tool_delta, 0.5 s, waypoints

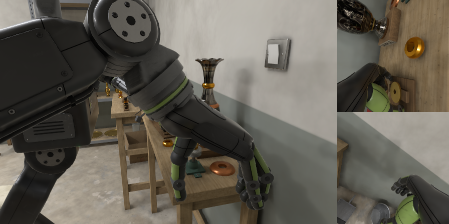R 55 185 239, 0 100 0, 100 0 7, 69, tips 15 5 125, 21 89 126, 4 89 125, -12 90 122, -27 89 109. L 7 407 987, 22 87 45, -89 0 45, 40, tips 15 -9 124, 15 -84 126, 6 -44 74, -10 -40 66, -22 -39 60. Base. Camera 429, -1 30 96, 100 2 0

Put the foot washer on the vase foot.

R500500500500500500501t500500500i500500500m500500500r500500500l499503499 L500500500500500500472t500489499i500514499m500500499r500500499l501500499 B500500500
